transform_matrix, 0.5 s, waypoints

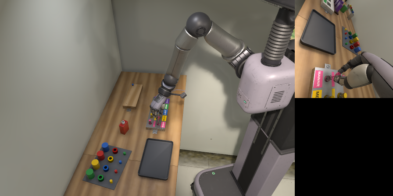R 451 -150 76, 4 2 -100, 86 50 4, 2, tips 13 28 105, 14 48 106, 6 38 54, -8 36 48. Base. Camera 611 619 889, -11 -74 -66, -98 20 -6
matrix: -0.501 0.864 0.035 0.451 0.865 0.501 0.021 -0.150 0.000 0.041 -0.999 0.076; gripper: 0.002; thumb: 0.013 0.028 0.105; index: 0.014 0.048 0.106; middle: 0.006 0.038 0.054; ring: -0.008 0.036 0.048
base: 0.000 0.000 0.000

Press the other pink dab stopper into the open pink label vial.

matrix: -0.501 0.864 0.036 0.452 0.865 0.501 0.021 -0.150 0.000 0.041 -0.999 0.053; gripper: 0.000; thumb: 0.015 0.037 0.102; index: 0.014 0.039 0.103
